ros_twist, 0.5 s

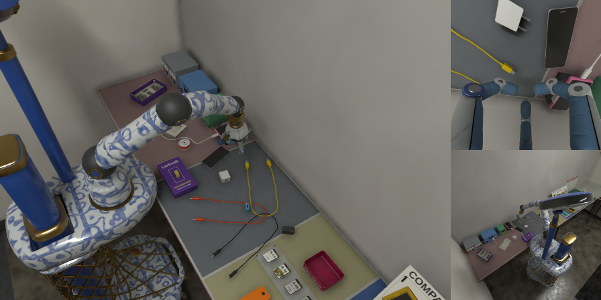R 599 -8 109, 16 10 -98, 28 95 14, 29, tips 0 -23 133, 20 11 133, -20 11 133. Base. Camera 18 -869 1180, 35 59 -73, 86 -51 0

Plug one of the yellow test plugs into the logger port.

twist: {linear: {x: 0.039, y: -0.081, z: -0.083}, angular: {x: -0.08, y: 0.20, z: 0.35}}
gripper: {position: 0.029}
thumb: {thumb_x: 0.000, thumb_y: 0.000, thumb_z: 0.000}
index: {index_x: 0.000, index_y: 0.000, index_z: 0.000}
middle: {middle_x: 0.000, middle_y: 0.000, middle_z: 0.000}
cmd_vel: {linear: {x: 0.000, y: 0.000}, angular: {z: 0.000}}
